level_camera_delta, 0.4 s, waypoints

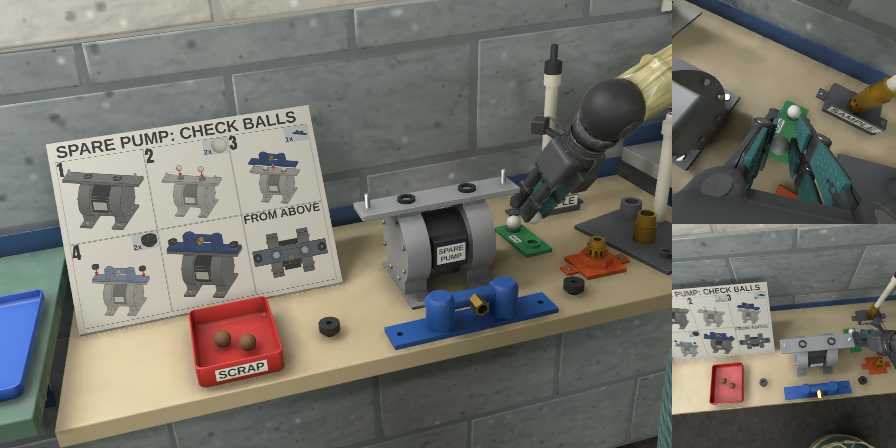R 293 520 1064, -33 82 46, 88 9 47, 23. Camera 1406, -3 45 89, 100 8 0

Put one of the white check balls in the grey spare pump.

R478364478501493498491
